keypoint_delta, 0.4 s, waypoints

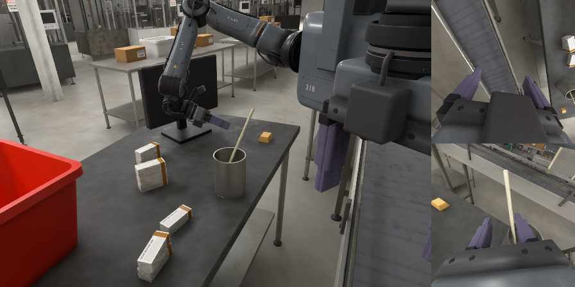R 21 420 988, 90 43 -3, 13 -33 -93, 50. L 138 168 203, 0 100 0, -50 0 86, 94. Camera 658, -1 45 89, 100 3 0

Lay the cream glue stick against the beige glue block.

R516510486508492494501493493 L500500500500500500500500501
